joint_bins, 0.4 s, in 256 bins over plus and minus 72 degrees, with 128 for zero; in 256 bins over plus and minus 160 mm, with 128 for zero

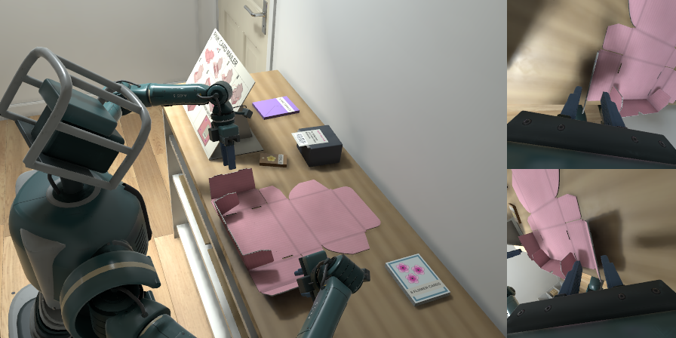R joints 87 62 -86 101 -61 69 -146, 460 -198 81, 1 60 -80, -1 -80 -60, 36. L joints 86 62 -77 97 -73 87 -145, 467 265 93, -1 -36 -93, -2 -93 36, 36. Torso joints 333. Base. Camera 19 -806 989, 35 70 -62, 91 -42 4

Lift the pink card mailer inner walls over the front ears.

121 126 127 129 127 119 126 35 123 127 126 130 124 121 128 36 128 128 128 128
